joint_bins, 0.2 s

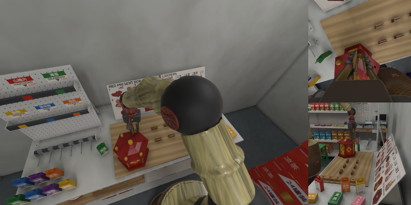R joints -29 6 33 97 0 44 35, 486 257 212, 0 0 -100, -10 -100 0, 16. Torso joints 256. Camera 54 186 945, 66 -7 -75, -11 -99 0

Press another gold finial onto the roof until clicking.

128 129 129 128 128 126 128 17 128
